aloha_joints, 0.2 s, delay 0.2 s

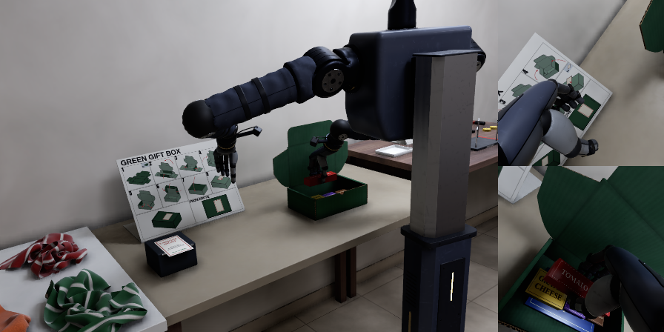R joints 39 17 -77 103 8 -81 69, 457 27 124, 0 0 -100, 99 17 0, 31, tips 16 24 124, 21 70 125, 4 70 125, -12 69 122, -27 67 110. L joints 21 75 -44 111 50 -42 30, 481 359 184, 0 0 -100, -98 21 0, 64, tips 15 -7 125, 21 -86 126, 4 -86 126, -12 -87 122, -27 -89 109. Torso joints 830. Base. Camera -951 813 658, 90 -33 -28, -36 -93 -7
[0.373, 1.304, -0.765, 1.943, 0.873, -0.734, 0.528, 0.67, 0.015, -0.007, 0.125, 0.021, -0.086, 0.126, 0.004, -0.086, 0.126, -0.012, -0.087, 0.122, -0.027, -0.089, 0.109, 0.686, 0.302, -1.338, 1.801, 0.137, -1.419, 1.200, 0.32, 0.016, 0.024, 0.124, 0.021, 0.070, 0.125, 0.004, 0.070, 0.125, -0.012, 0.069, 0.122, -0.027, 0.067, 0.110, 0.830, 0.000, 0.000, 0.000]

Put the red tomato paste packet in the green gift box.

[0.373, 1.305, -0.764, 1.944, 0.872, -0.735, 0.529, 0.67, 0.015, -0.007, 0.125, 0.021, -0.086, 0.126, 0.004, -0.087, 0.126, -0.012, -0.087, 0.122, -0.027, -0.089, 0.109, 0.641, 0.291, -1.357, 1.709, 0.083, -1.325, 1.215, 0.17, 0.016, 0.043, 0.119, 0.021, 0.059, 0.122, 0.004, 0.064, 0.124, -0.013, 0.066, 0.121, -0.028, 0.067, 0.109, 0.830, 0.000, 0.000, 0.000]
